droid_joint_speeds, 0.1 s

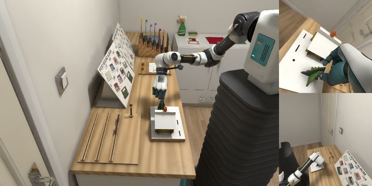R joints -4 39 116 73 -77 -50, 372 -251 115, 5 11 -99, 38 92 12, 8, tips 16 31 124, 16 63 125, 6 44 69, -10 41 63, -22 40 56. Torso joints 457. Base. Camera 730 614 810, -21 -79 -57, -97 25 0

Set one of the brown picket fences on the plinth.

[0.15, 0.11, 0.16, 0.05, -0.03, 0.50, 0.92, 0.000, 0.000, 0.000, 0.000, 0.000, 0.000, 0.000, -0.002, 0.010, 0.001, 0.002, 0.014, -0.003, -0.002, 0.012, 0.000, 0.000, 0.000, 0.00]
